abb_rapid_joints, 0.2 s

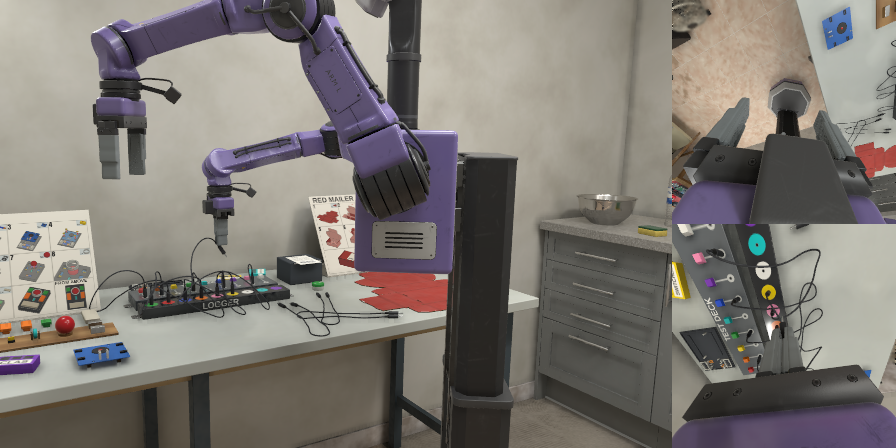R joints 118 63 49 87 -49 -91 10, 529 -421 196, -1 0 -100, -56 83 1, 5. L joints 156 0 15 79 22 -93 43, 536 151 429, 0 0 -100, 0 -100 0, 94. Torso joints 832. Base. Camera 79 1150 503, 8 -98 -16, -100 -8 1
T_ROB_R: MoveAbsJ [117.7,63.1,49.5,87.0,-49.3,-90.9,10.4], vmax, fine, tool0;
T_ROB_R: g_MoveTo 4.8;
T_ROB_L: MoveAbsJ [155.8,-0.3,15.3,78.9,21.6,-92.8,43.2], vmax, fine, tool0;
T_ROB_L: g_MoveTo 94.0;
Set_torso [832.0];
Set_base [0.0,0.0,0.0];

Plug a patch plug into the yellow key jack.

T_ROB_R: MoveAbsJ [108.0,58.3,57.2,69.6,-46.3,-79.5,-6.8], vmax, fine, tool0;
T_ROB_R: g_MoveTo 0.3;
T_ROB_L: MoveAbsJ [155.7,-0.4,15.4,78.7,21.7,-93.0,43.3], vmax, fine, tool0;
